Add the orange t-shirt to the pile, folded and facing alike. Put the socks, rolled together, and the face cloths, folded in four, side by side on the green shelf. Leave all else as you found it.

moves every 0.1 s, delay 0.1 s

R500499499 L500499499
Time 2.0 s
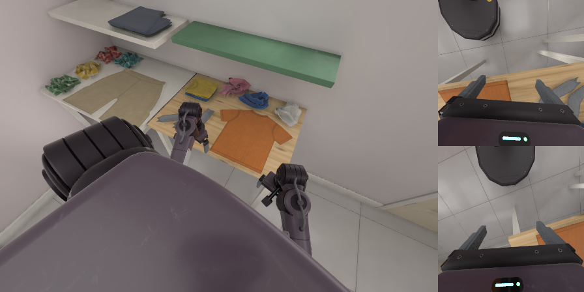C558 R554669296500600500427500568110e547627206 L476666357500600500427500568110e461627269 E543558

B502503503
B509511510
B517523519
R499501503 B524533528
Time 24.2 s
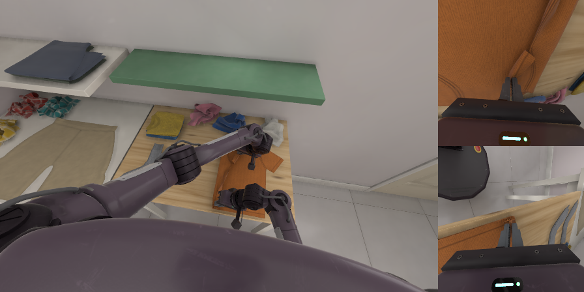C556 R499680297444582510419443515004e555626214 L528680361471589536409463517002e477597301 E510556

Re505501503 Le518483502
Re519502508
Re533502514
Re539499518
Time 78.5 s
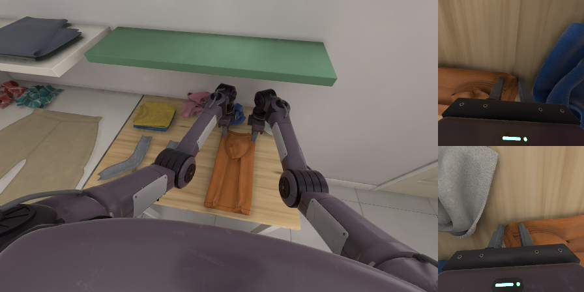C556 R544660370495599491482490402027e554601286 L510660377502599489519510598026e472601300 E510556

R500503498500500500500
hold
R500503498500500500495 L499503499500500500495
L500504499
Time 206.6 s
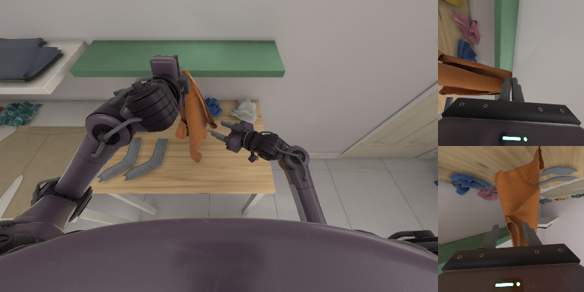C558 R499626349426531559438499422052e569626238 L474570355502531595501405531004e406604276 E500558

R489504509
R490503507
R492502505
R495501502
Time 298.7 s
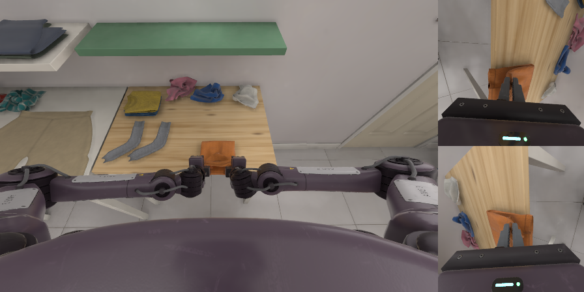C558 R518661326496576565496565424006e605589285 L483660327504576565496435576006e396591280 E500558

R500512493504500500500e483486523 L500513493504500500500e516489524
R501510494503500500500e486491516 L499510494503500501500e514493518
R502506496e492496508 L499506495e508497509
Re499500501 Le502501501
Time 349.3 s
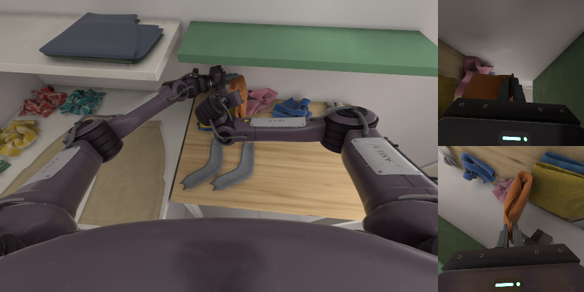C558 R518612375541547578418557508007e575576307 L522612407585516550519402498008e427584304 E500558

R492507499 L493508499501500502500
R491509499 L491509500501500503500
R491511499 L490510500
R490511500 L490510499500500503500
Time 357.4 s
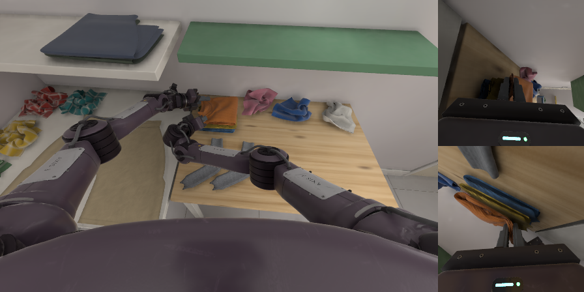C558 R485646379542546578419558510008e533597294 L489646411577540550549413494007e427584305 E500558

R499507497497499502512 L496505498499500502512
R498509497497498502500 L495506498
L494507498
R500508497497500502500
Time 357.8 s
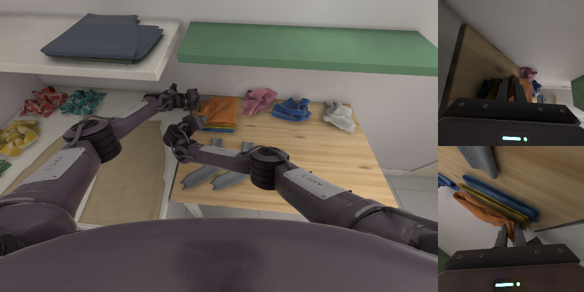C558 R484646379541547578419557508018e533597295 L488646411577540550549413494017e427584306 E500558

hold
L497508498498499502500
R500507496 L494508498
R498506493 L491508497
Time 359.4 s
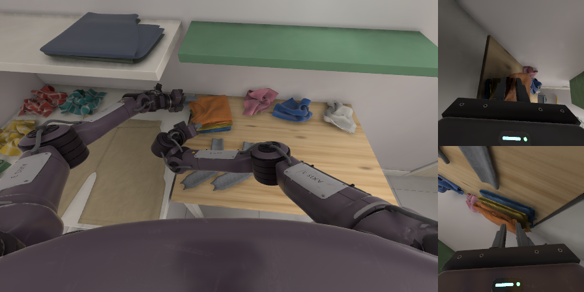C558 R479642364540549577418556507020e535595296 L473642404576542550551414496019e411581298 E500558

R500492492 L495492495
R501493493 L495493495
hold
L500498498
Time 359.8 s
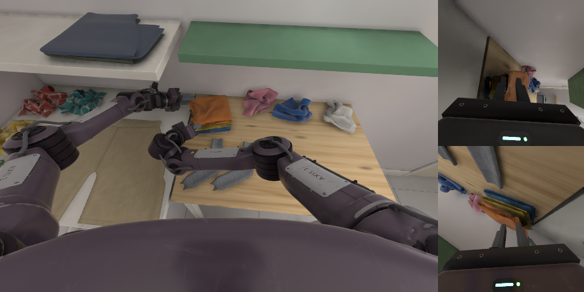C558 R479639361540549577418556507020e536592298 L470640403576542550551414495019e406580296 E500558

hold
R501499499
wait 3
R502498499
hold
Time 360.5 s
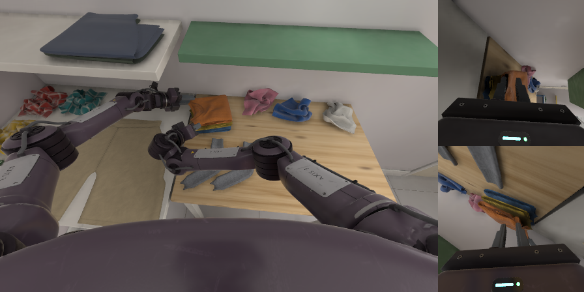C558 R479639361540549577418556507020e536592298 L470639403576542549551414495019e406579296 E500558

hold
R501499498
hold
L502499499500500500538
L504500500
R501499499 L506501500
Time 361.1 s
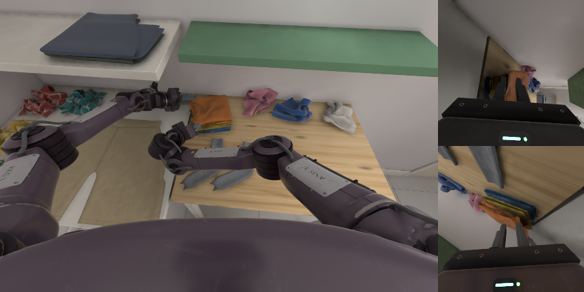C558 R479638361540549577418556507020e536592298 L471640403576542549550414495019e406579296 E500558

L506501500
L504500500
hold
hold
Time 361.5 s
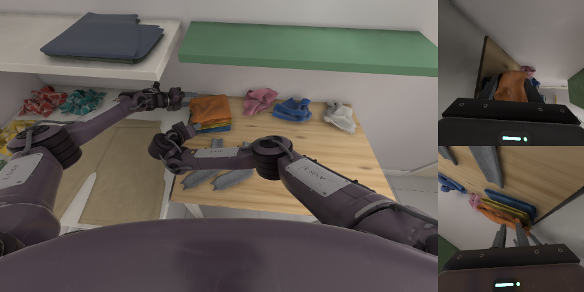C558 R479638362540549577418556507020e536592298 L472640404576542549550414495057e408580297 E500558

hold
hold
hold
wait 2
R502494499500501503540 L500500499
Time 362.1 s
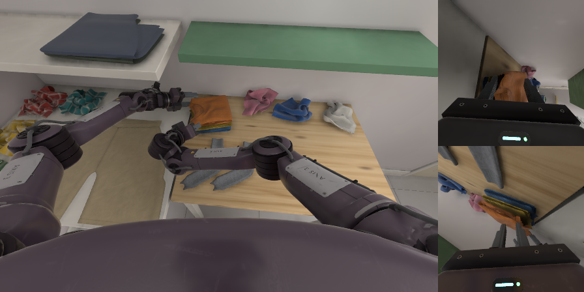C558 R479638362540549577418556507020e536592298 L472640404576542549550414496057e408580297 E500558

R504489499499501507540 L499499498
R505487500498502509540 L497499498
R505486500498503510540 L496498497
R505486501497503512540 L495497496
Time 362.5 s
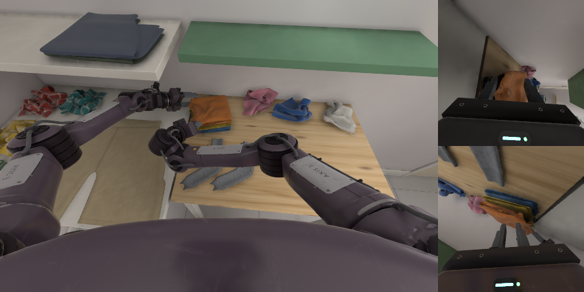C558 R480635362537554576413549508020e540591300 L472640403576542549550414495057e407580297 E500558

R506488502497504513540 L494496495
R508490503497504513536 L495496494
R508492504497504514500 L495496493
R509494505497504515500 L494496493
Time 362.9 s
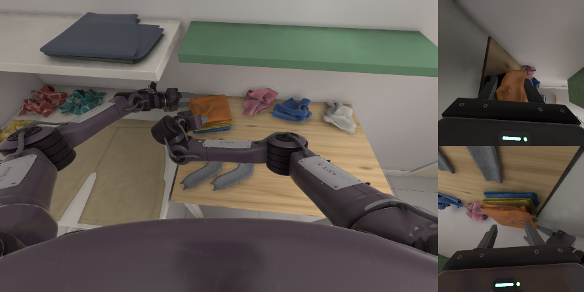C558 R482630363530564571406532511060e546592301 L469639402576542549550414496057e405579295 E500558

R509495507497504515500 L494495492500500500487
R510497508497504515500 L493495490
R510498509497504515500 L493495489
R510500512496499511500 L493494488
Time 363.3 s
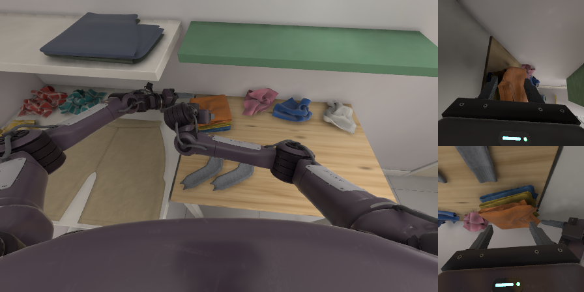C558 R485628366518573566402510516080e550599296 L466638399576542550551414496057e400578292 E500558

R511502516496494506500 L493493487
R512507523497491502500 L493494485
R512511529497489501500 L494494485
R512514532497489500500 L494494486
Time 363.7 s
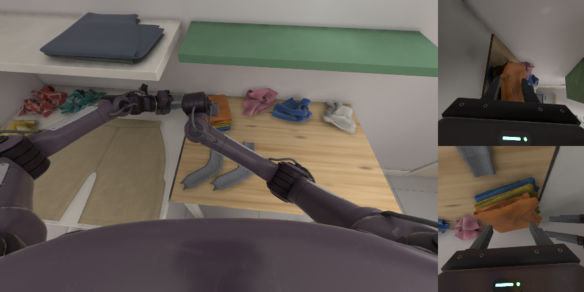C558 R490630375506579562400500509080e548609286 L462635394576542550551414496044e394577287 E500558

R511514531498489500500 L495495486
R509513528498491500500e487497499 L496495487
R507511523499493501500e494495506 L497495490
R504505513500496501500 L499497494
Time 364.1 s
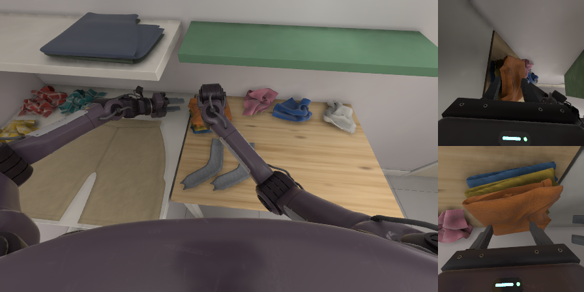C558 R495636388497581558400500493080e541611282 L460633388576542550551414496044e389575282 E500558

R501500503500498500500 L500498497
hold
hold
R501498499
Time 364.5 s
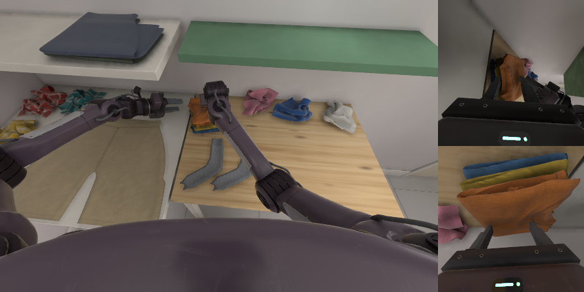C558 R496638392494582557401500489080e541610283 L459633386576542550551414496044e388575281 E500558

hold
L502499500
R502499499
hold
R501499499 L501499499
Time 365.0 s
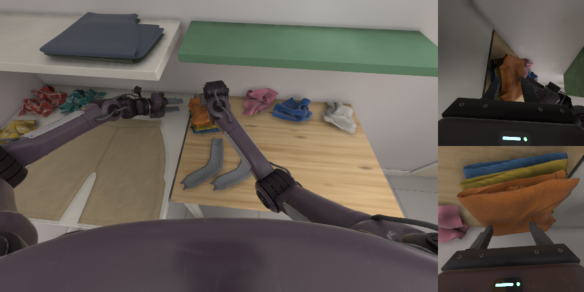C558 R496638392494582557401500489080e541610283 L459633387576542549550414496044e388575281 E500558

hold
hold
R501506498
R501514497
R501517497500501500500e503501500
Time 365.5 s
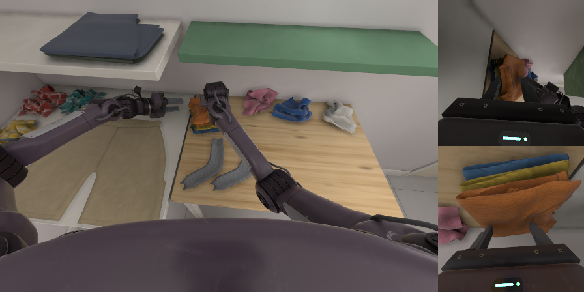C558 R496640392494582557401500489080e541610283 L459633387576542549550414496044e388575281 E500558

R500514498e504500501
R501509498
R501503498
hold
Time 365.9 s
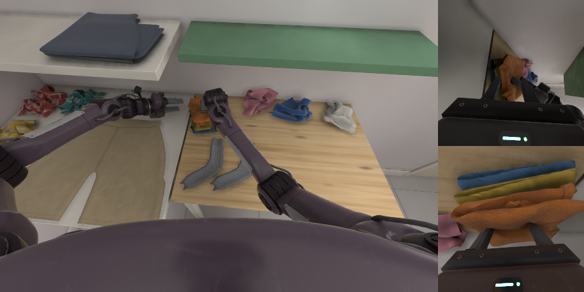C558 R495645391494582557400500490080e542611282 L459633387576542549551414496044e388575281 E500558

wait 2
R501501499
R501504499
R501506498
R501507498
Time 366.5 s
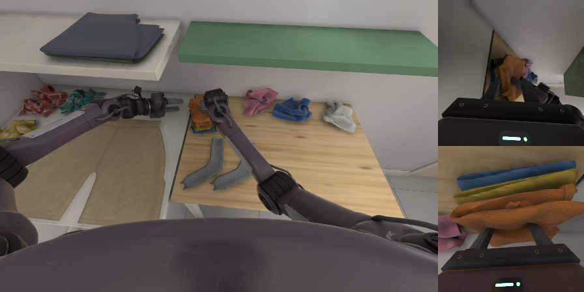C558 R495645392494582558400500490080e542611282 L459633387576542550551414496044e388575282 E500558

R501500499500500500500
hold
hold
hold
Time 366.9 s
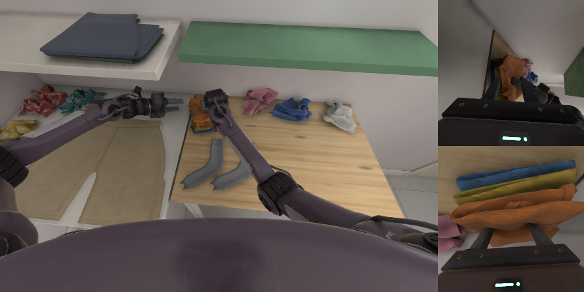C558 R495645392494581558400499490080e542612281 L459633387576542549550414496044e389575281 E500558

hold
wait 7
R502501498498500499500
R503502498
R505502498499501499500
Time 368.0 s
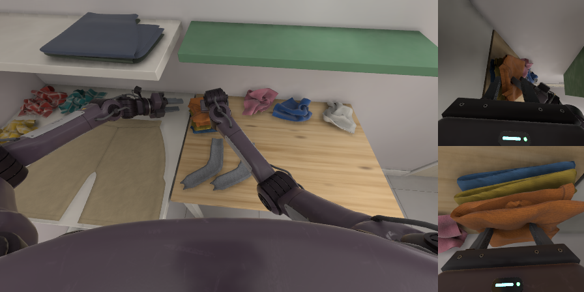C558 R496645392494582557400500490080e542611282 L459633387576542550550414496044e388575281 E500558

R507502498499502499500
R508502498499503499500
R510502498500504499500
R510502498500504499500
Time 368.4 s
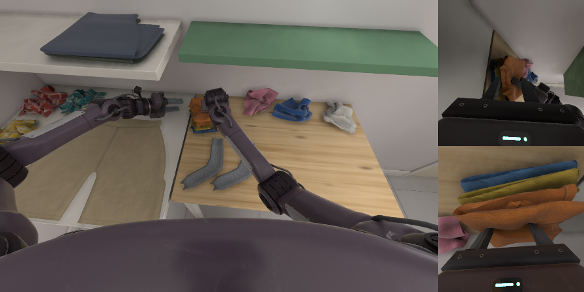C558 R497645391496582557400500493080e543611282 L459633387576542550550414496044e389575281 E500558

R510502498499504500500
R509502499499503500500
R507502499500502499500
R505501499500502499500
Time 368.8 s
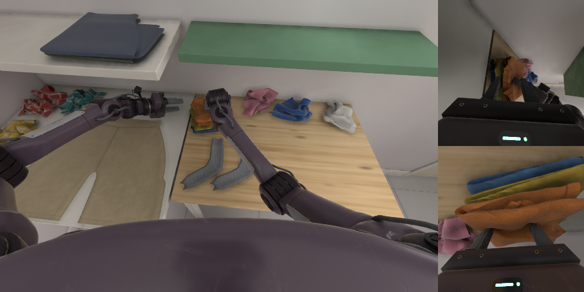C558 R500645391498582557400499498080e544612282 L459633387576542549550414496044e389575281 E500558

hold
R503502499
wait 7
R504503499
R504505499500501499500
R504506498
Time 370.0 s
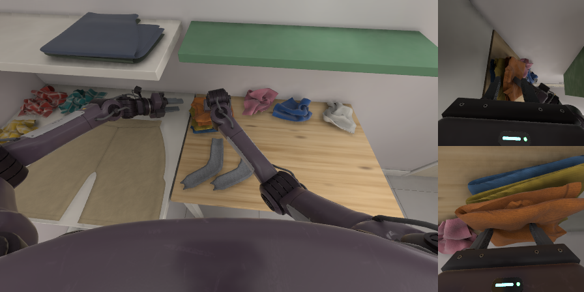C558 R500645391499582557400500499080e545612282 L459633387576542550550414496044e389575282 E500558

hold
R505507499
hold
hold
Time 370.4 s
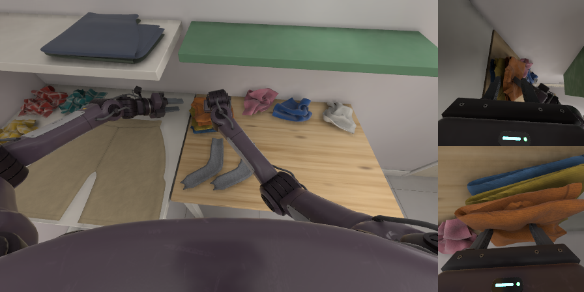C558 R501646391499582558400499499080e545612282 L459633387576542550550414496044e389575282 E500558

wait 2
R505508499
R506511499498501497500
R508514498498502497500
R509514498498503497500
R511514498498503497500
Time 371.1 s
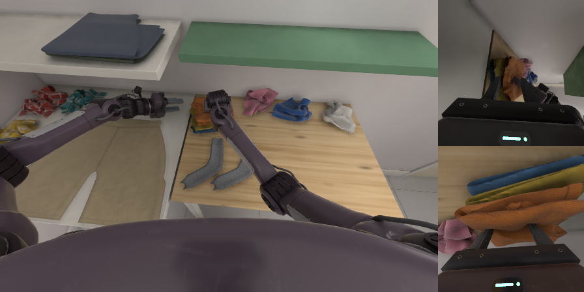C558 R501646392500581558400499500081e545612283 L459633388576542550550414495044e389575283 E500558

R513514498497504497500
R515514498497505497500
R515514498497505497500
R515514498498504497500
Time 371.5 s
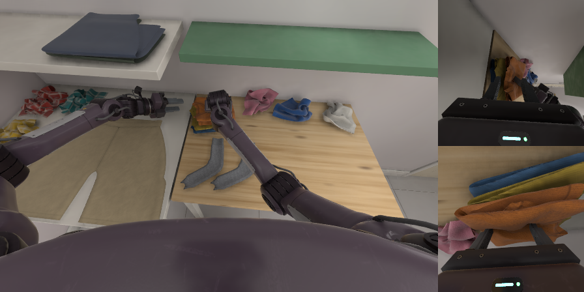C558 R503646392501581558400499504081e546612283 L459633388576542550550414496044e389575283 E500558

hold
R510514498497502497500
hold
hold
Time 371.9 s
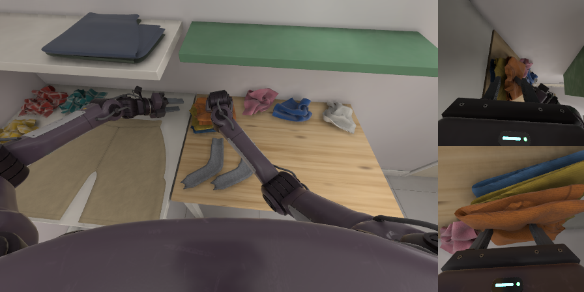C558 R503646392502581558400499506081e546612283 L459633388576542550550414496044e389575283 E500558

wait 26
R512515498497502496500
R514516498496502496500
hold
R509514498
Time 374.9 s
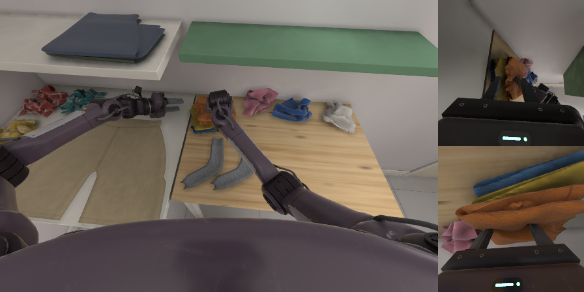C558 R504646392503582558400499506081e546612283 L459633388576542550550414496044e389575283 E500558

R507514498497500496500
R504514499497498496500
R501514499497497496500
R499514498497496496500
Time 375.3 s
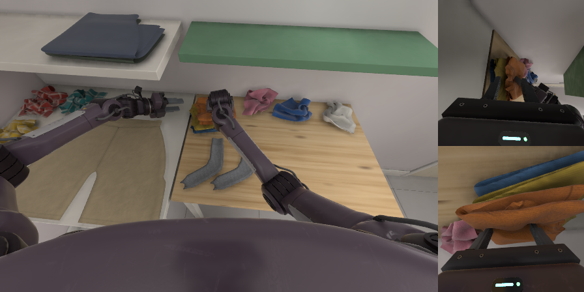C558 R504646392502582557400500504081e546612283 L459633388576542550550414496044e389575283 E500558

R496514498497496497500
R493515498497495497500
R490515498498494497500
R489515498498494497500
